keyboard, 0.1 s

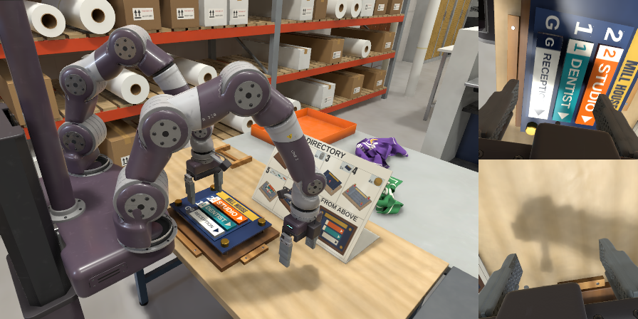R 169 612 642, -1 100 0, -76 -1 -65, 94. L -94 570 846, 1 100 0, 76 -1 65, 91. Base. Camera 714, 1 47 88, 100 -2 0

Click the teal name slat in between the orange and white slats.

L> a3 r4 z3
